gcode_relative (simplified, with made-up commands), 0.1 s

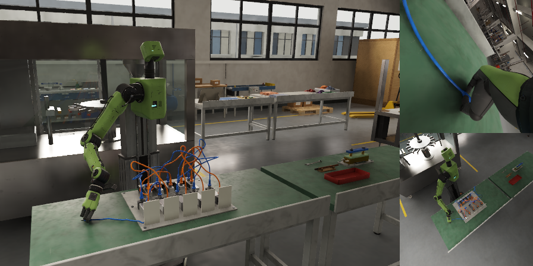R 377 -559 851, -17 -32 -93, 84 -54 3, 1, tips 19 34 108, 19 56 108, 6 44 70, -10 40 62. Base. Camera 1766 -1035 1629, -74 62 -24, 64 77 1

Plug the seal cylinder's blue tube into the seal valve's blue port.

G91 G1 X0.0 Y0.0 Z0.0 A0.0 B0.0 C0.0 S0.0
M100 (middle) 0.0 0.1 -1.7
M100 (ring) 0.0 0.0 -1.9
